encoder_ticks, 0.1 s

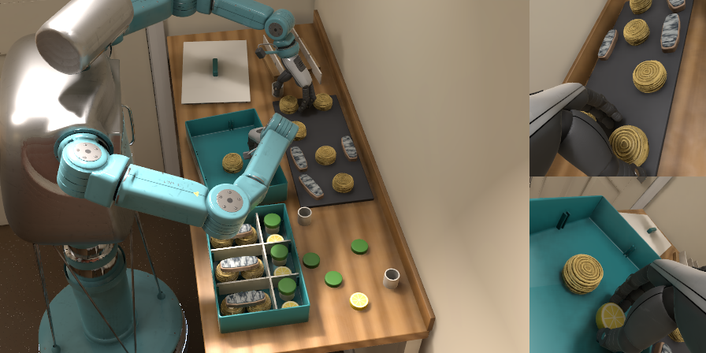R joints 79 20 -79 83 97 -64 -46, 476 15 30, 0 1 -100, -19 98 1, 34, tips 15 23 124, 21 72 125, 4 72 125. L joints 96 40 -97 71 100 -59 -7, 596 232 47, -25 6 -96, -77 59 24, 67, tips 15 -5 125, 21 -88 126, 4 -88 126. Torso joints 277. Base. Camera 273 -1357 1386, 11 69 -71, 99 -15 0
2950,2278,1151,2997,3157,1323,1526,34,15,23,124,21,72,125,4,72,125,3144,2501,942,2857,3181,1377,1971,67,15,-5,125,21,-88,126,4,-88,126,277,0,0,2048

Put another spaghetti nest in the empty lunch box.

2942,2279,1153,2992,3160,1326,1517,20,16,33,122,20,66,124,4,69,124,3137,2502,942,2857,3178,1384,1970,67,15,-5,125,21,-88,126,4,-88,126,277,0,0,2048
